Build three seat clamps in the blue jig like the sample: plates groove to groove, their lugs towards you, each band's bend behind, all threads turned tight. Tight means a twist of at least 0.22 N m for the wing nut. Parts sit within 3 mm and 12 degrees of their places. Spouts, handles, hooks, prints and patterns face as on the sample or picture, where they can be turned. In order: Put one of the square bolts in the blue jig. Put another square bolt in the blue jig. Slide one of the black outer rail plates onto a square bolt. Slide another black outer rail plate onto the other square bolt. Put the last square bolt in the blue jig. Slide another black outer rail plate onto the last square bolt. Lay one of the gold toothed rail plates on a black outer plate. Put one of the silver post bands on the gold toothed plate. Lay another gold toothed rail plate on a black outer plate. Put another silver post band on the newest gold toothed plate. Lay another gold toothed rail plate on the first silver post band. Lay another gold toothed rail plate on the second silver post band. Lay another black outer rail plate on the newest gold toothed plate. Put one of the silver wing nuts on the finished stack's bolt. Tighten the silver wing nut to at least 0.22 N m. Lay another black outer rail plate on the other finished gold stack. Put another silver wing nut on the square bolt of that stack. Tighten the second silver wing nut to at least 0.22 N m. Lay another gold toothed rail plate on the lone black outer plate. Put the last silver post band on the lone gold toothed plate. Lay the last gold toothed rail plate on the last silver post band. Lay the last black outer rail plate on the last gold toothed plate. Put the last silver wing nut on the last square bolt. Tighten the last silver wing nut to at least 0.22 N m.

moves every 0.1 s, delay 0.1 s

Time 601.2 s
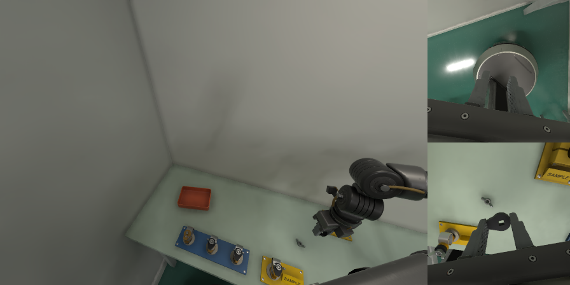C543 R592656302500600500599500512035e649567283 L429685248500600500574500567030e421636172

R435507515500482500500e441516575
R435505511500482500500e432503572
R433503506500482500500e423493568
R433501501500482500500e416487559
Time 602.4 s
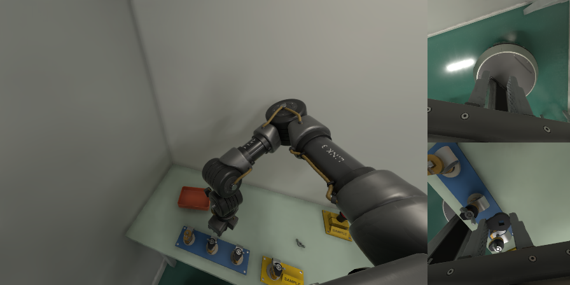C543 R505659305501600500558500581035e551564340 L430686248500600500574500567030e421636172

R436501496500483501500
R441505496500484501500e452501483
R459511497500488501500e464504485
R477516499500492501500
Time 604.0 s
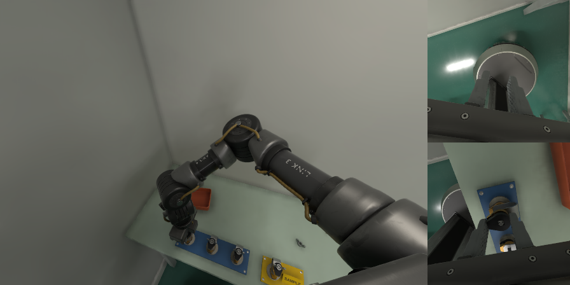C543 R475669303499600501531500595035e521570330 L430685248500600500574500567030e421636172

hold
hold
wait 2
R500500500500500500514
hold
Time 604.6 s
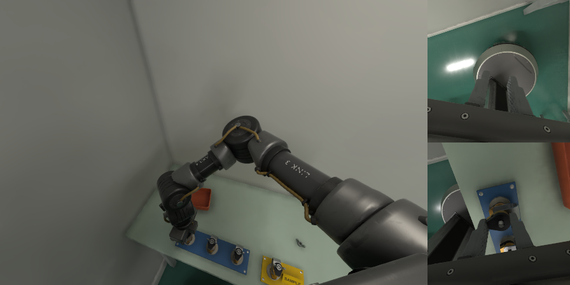C543 R475670303499600501531500595035e521571330 L430685248500600500574500567030e421636172

hold
hold
R501498500500500500489
R503488500500504500500
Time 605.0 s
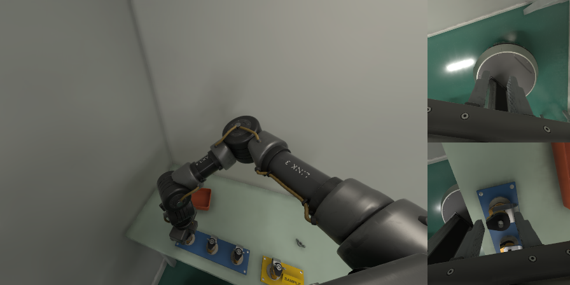C543 R475670303499600501531500595049e521571330 L430685248500600500574500567030e421636172

R507479502500510500500
R524483507500525500500
R544492512499540500500
R557500516499550500500
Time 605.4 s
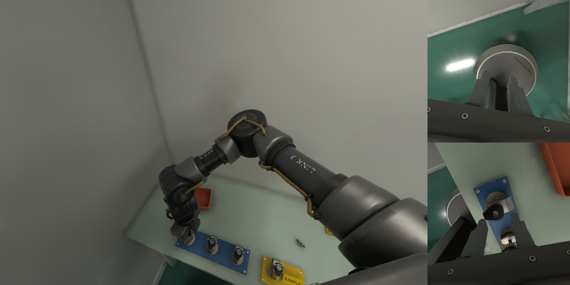C543 R480663305499600501549500587038e527568333 L430686248500600500574500567030e421636172

R561505516500555500500
R562507516500557499500e564507510
R562507516499557499500e567504505
R562507516500557500500e570506499
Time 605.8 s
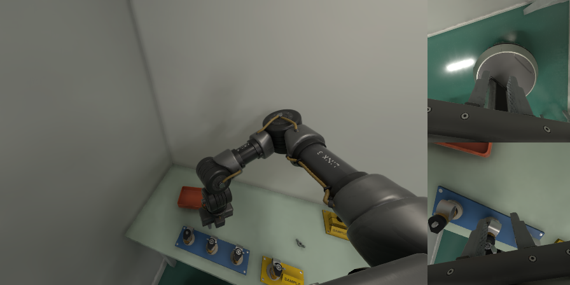C543 R505665312500600501597500524038e553571339 L429685248500600500574500567030e420636171

R563507517500556500500e572505493
R563507517499556500500e569502487
R563507515500557500500e569499482
R562507509500556499500
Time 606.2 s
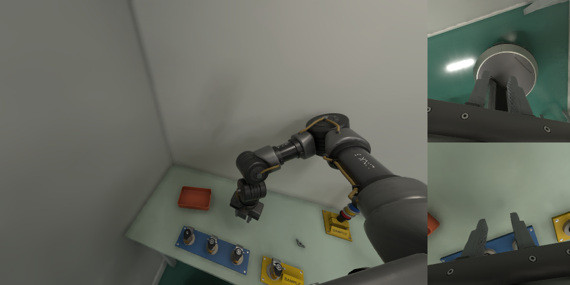C543 R533668320500600500581500441038e585573336 L430686248500600500574500567030e421636172

R562507502500556500500
R558508488500555500500
R552509475500553500500
R535514477500541500500
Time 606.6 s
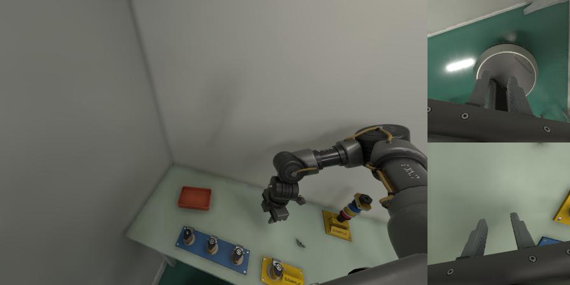C543 R560671320500600500509500400038e614574324 L430686248500600500574500567030e421636172

R518518486500527500500e515508485
R507513494500514499500
hold
R500500500500500500500
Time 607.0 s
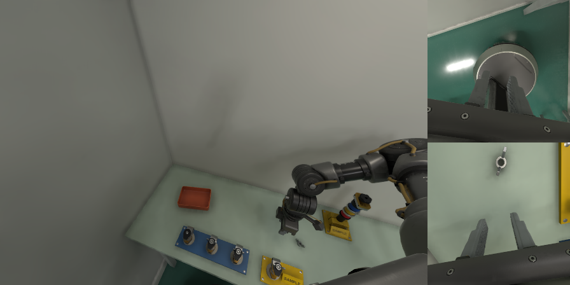C543 R570677313500600500464500407038e623577316 L430686248500600500574500567030e420636172

hold
R502500498500500500500
R509497492500503500500
R519494485500507500500
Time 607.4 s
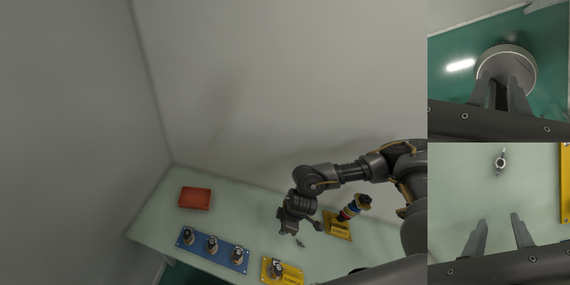C543 R571677313500600500464500407038e624577315 L429686248500600500574500567030e420636172

R530493477500511500500
R535495472500512500500
R528502477500510500500
R516509487500506500500
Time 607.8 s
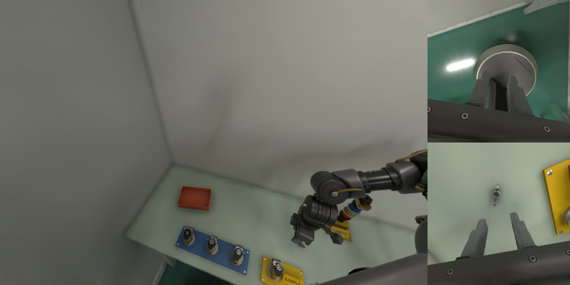C543 R584675302500600500449500414038e638573301 L429686248500600500574500567030e420636172

R507508495500503500500
hold
hold
hold
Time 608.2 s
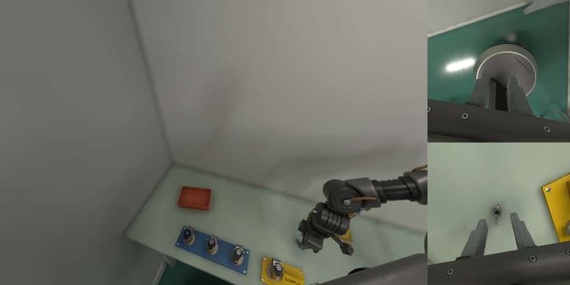C543 R587678300500600500446500416038e640574298 L430686248500600500574500567030e421636172

R501511501500490500500
R502522502500482500500
R502522501500487500500
R501515501500495500462
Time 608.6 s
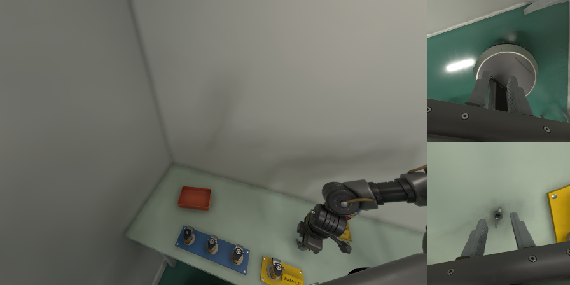C543 R588682300500600500458500409038e639576299 L430686248500600500574500567030e421636172

R500508500
hold
hold
R500500501
